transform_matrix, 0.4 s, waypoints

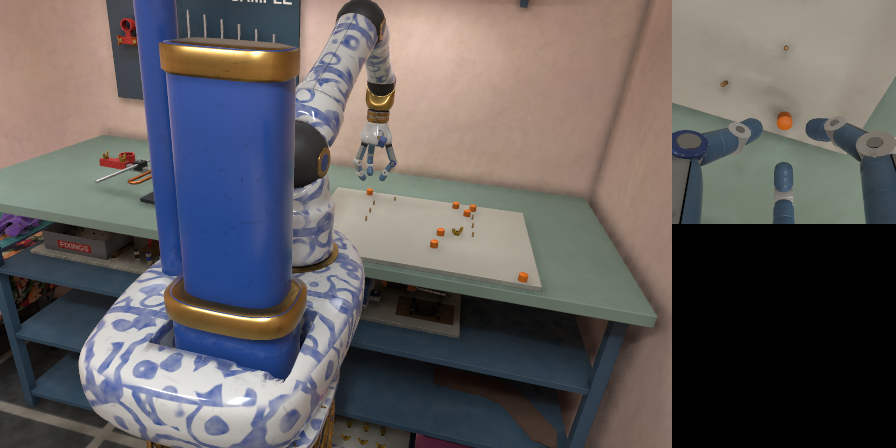R 624 -42 73, -2 1 -100, 18 98 1, 44, tips 0 -30 146, 26 15 146, -26 15 146. Base. Camera -657 -236 500, 89 20 -41, 24 -97 6
matrix: -0.983 0.180 -0.018 0.624 0.180 0.984 0.010 -0.042 0.020 0.007 -1.000 0.073; gripper: 0.044; thumb: 0.000 -0.030 0.146; index: 0.026 0.015 0.146; middle: -0.026 0.015 0.146
base: 0.000 0.000 0.000

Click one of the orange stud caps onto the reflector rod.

matrix: -0.984 0.180 -0.012 0.625 0.180 0.984 0.008 -0.042 0.014 0.006 -1.000 0.069; gripper: 0.039; thumb: 0.000 -0.027 0.146; index: 0.023 0.013 0.146; middle: -0.023 0.013 0.146
